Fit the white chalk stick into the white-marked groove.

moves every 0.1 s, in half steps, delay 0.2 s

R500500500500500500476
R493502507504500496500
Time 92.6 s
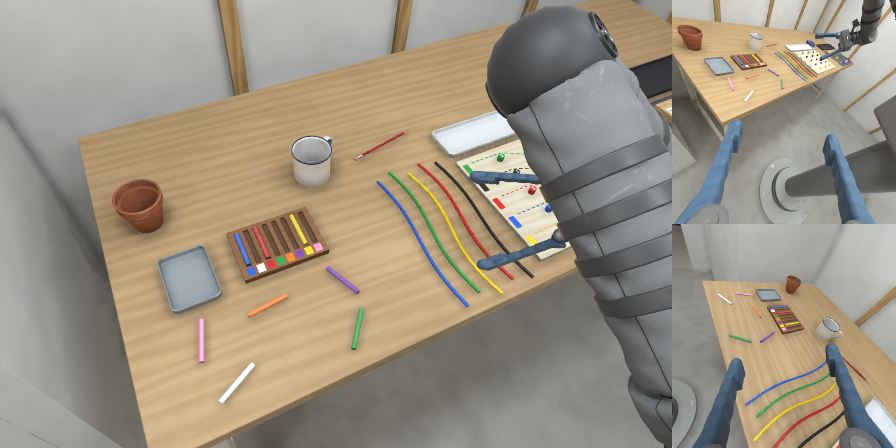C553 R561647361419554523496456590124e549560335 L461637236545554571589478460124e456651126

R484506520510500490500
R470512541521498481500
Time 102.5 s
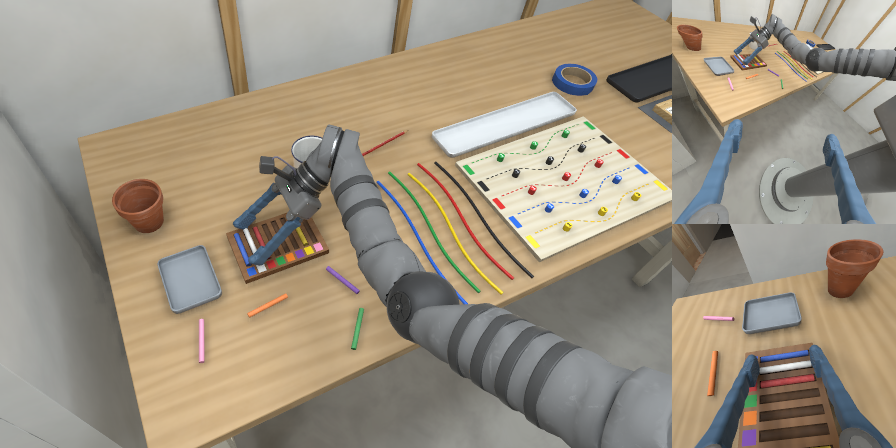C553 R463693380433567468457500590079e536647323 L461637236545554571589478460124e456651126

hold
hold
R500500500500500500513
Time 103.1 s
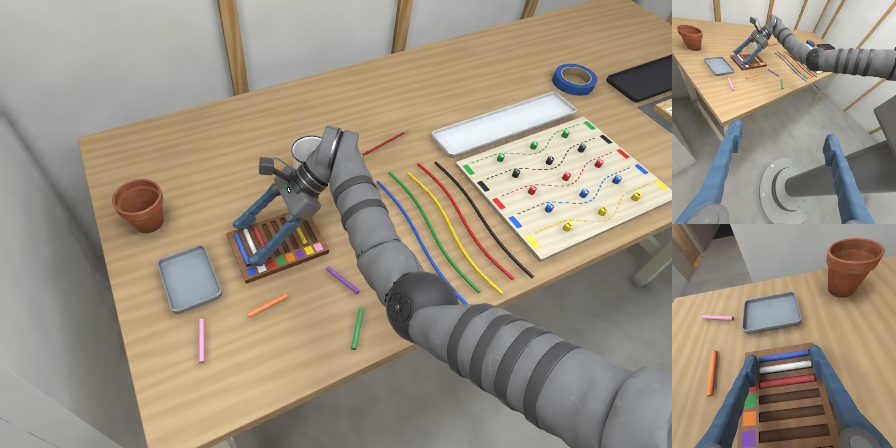C553 R463694380433567468457500590079e536647323 L461637236545554571589478460124e456651126

hold
hold
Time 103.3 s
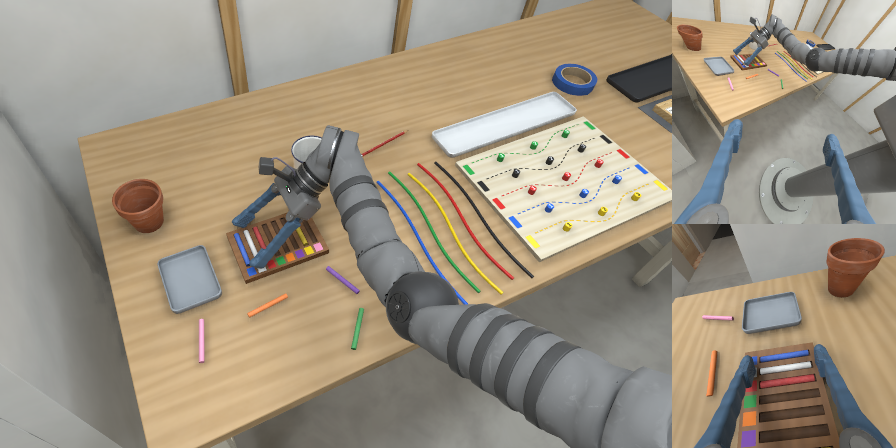C553 R463694380433567468457500590092e536647323 L461637236545554571589478460124e456651126

hold
hold
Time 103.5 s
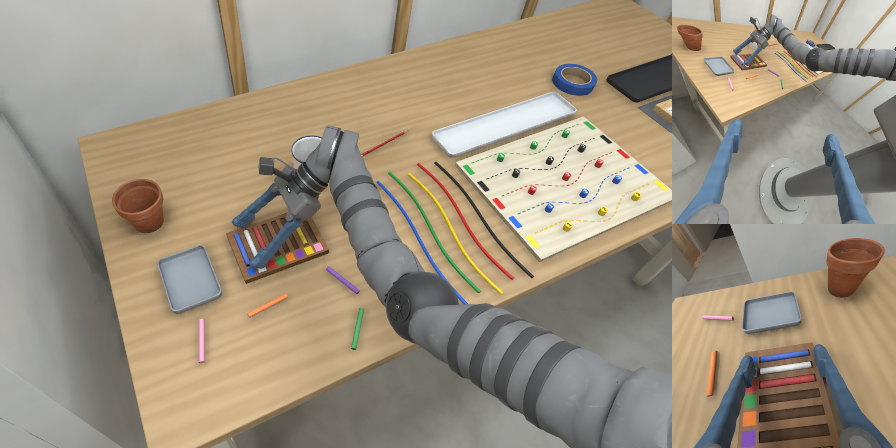C553 R463694380433567468457500590092e536647323 L461637236545554571589478460124e456651126

R501478499500500500532e493496496
R504454498e484494491
R514424497e478492485
R525408493e485498486
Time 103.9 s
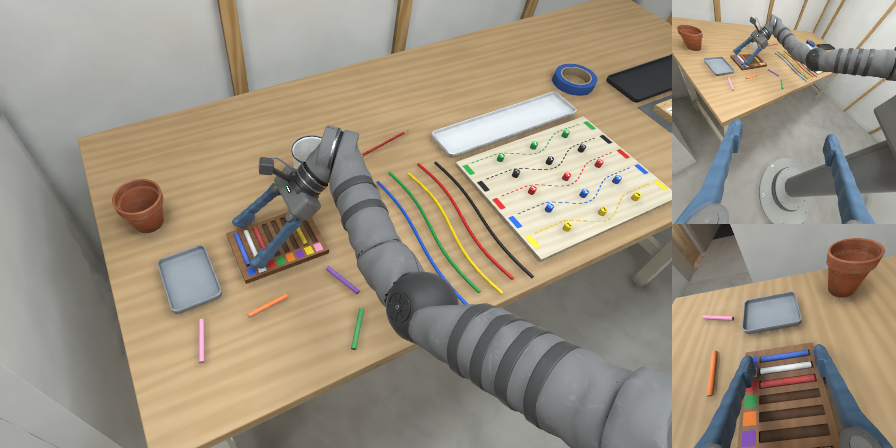C553 R463693380433567468457500590092e536647323 L461637236545554571589478460124e456651126

R538400489
R548400487
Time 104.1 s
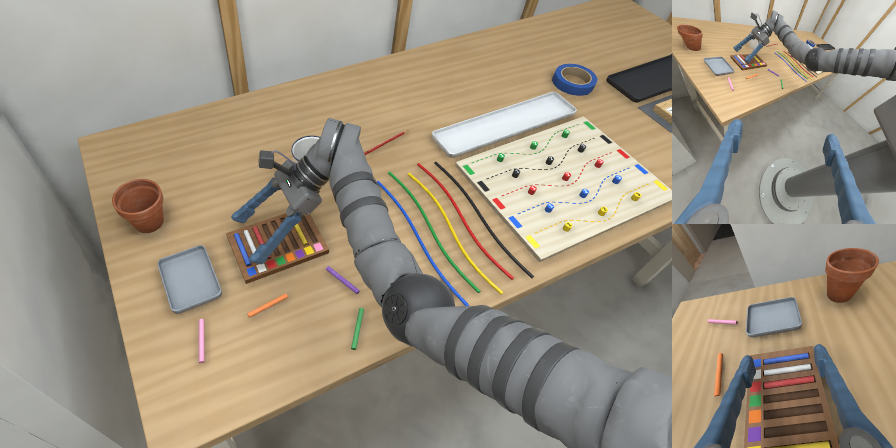C553 R464688380433567468457500590092e534647321 L461638236545554571589478460124e456651126

R553410487
R555422485
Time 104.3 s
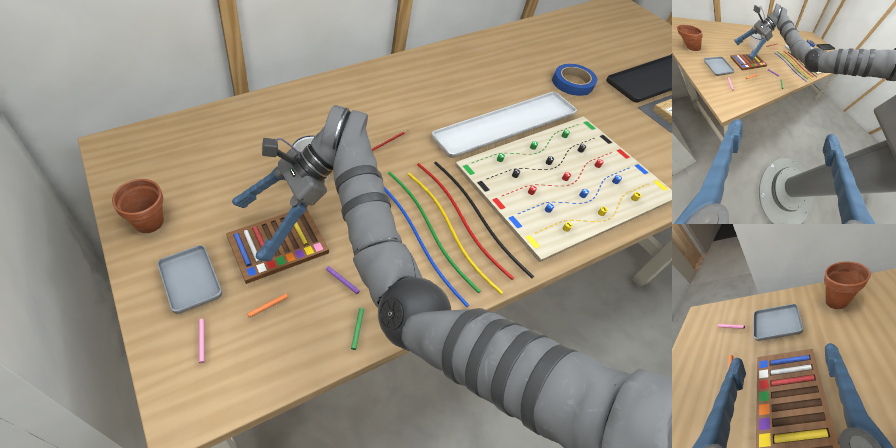C553 R466680379433567469457499590124e533647320 L461638236545554571589478460124e456651126

R546444486
R535462489
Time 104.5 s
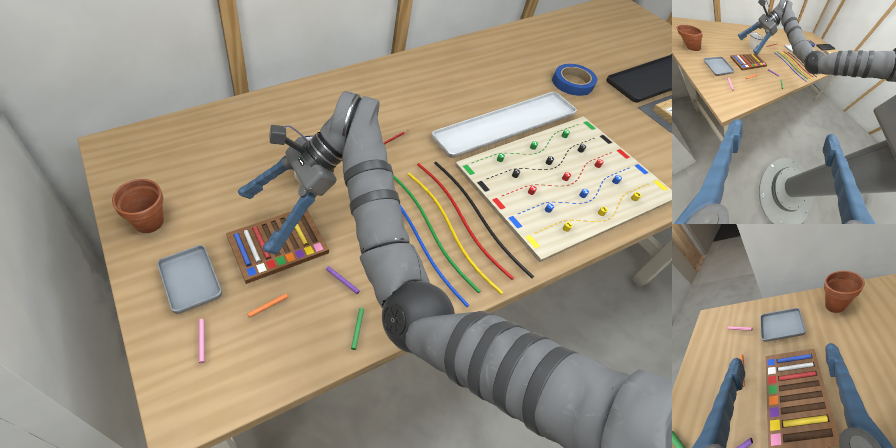C553 R471672378433568469458499591124e535650320 L461637236545554571589478460124e456651126

R519478491
R510490495
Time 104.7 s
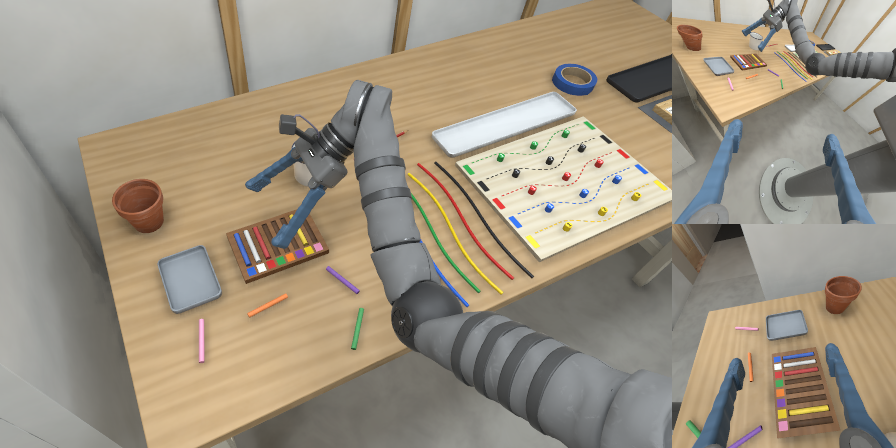C553 R475667377433568469458499591124e539652322 L461637236545554571589478460124e456651126

hold
hold
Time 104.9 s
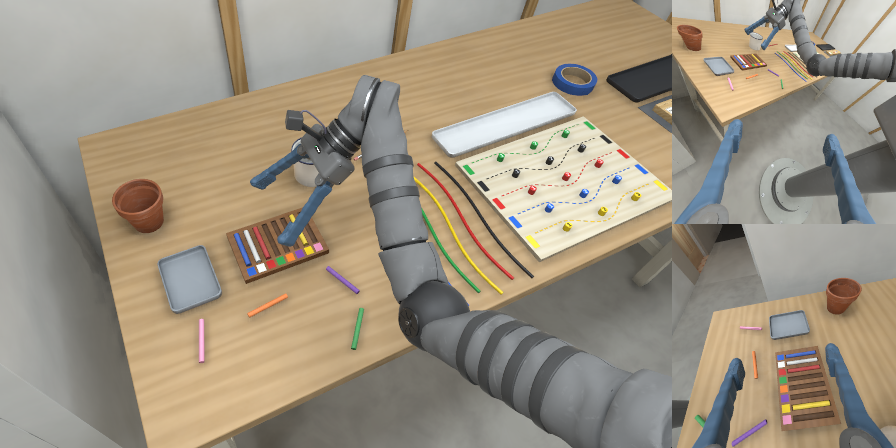C553 R477664376433568469457499590124e541653322 L461637236545554571589478460124e456651126

hold
hold
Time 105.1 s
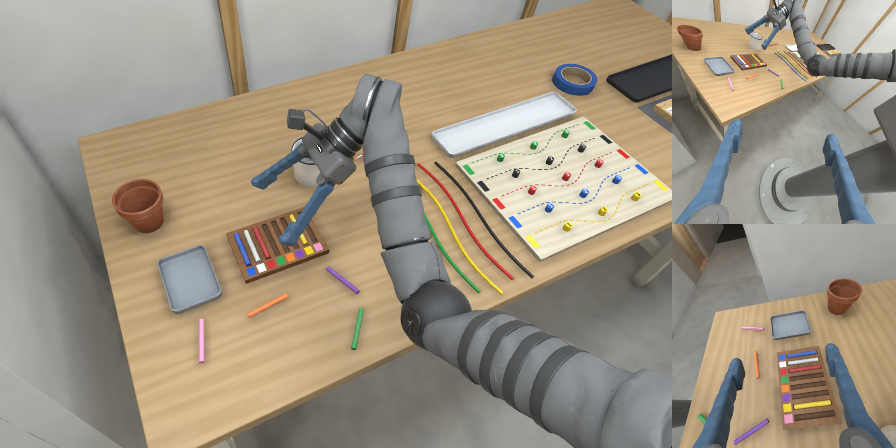C553 R477664376433567468457500590124e542653323 L461637236545554571589478460124e456651126

hold
hold
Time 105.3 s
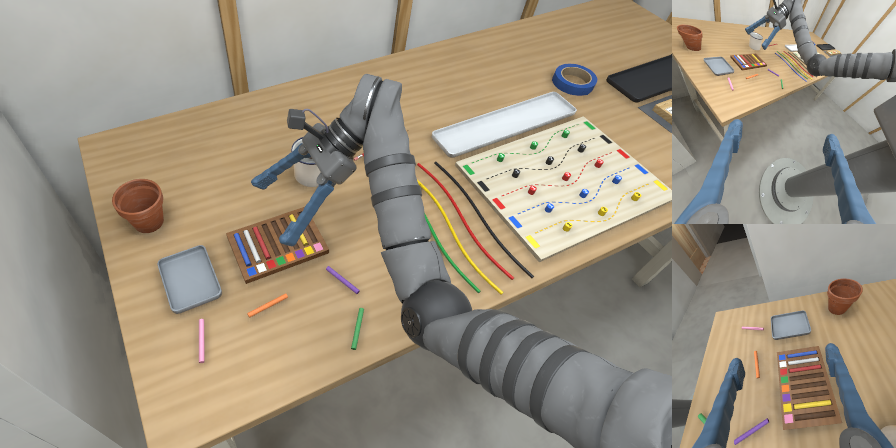C553 R477664376433567468457500590124e542653323 L461637236545554571589478460124e456651126

hold
hold
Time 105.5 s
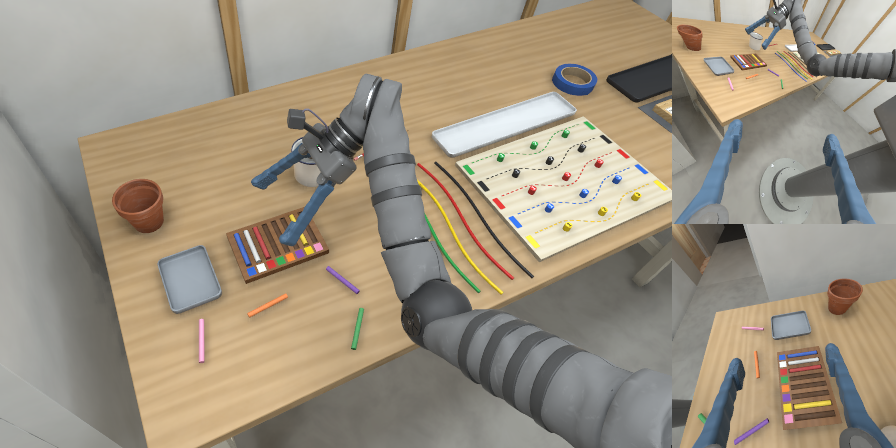C553 R477664376433567468457500590124e542653323 L461637236545554571589478460124e456651126

hold
hold
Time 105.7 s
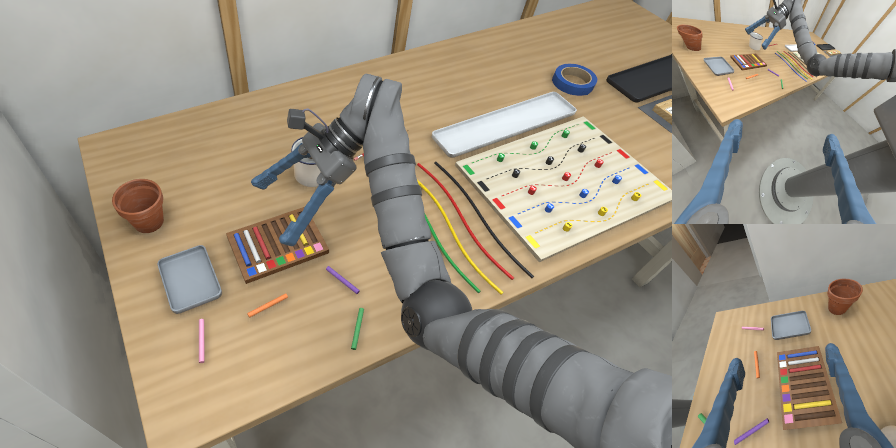C553 R477664376433567468457500590124e542653323 L461637236545554571589478460124e456651126

hold
hold
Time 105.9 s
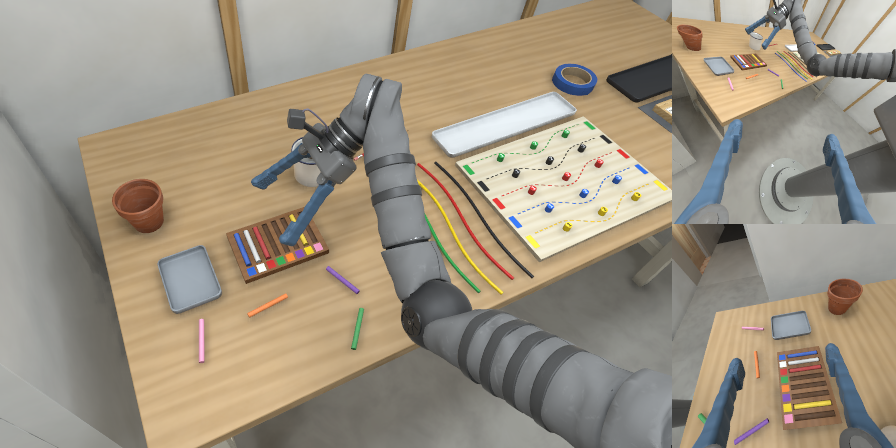C553 R477664376433567468457500590124e542653323 L461637236545554571589478460124e456651126

done
